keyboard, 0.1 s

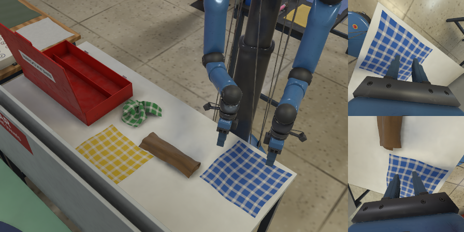R 226 1152 972, -7 98 -17, 32 19 93, 34. L 409 1151 876, -7 98 -17, -32 -18 -93, 34. Base. Camera 1305, 2 72 69, 100 -3 0

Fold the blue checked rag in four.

R> d3 f10 w2 i1 e3 l1 L> d2 f10 s6 i1 e3
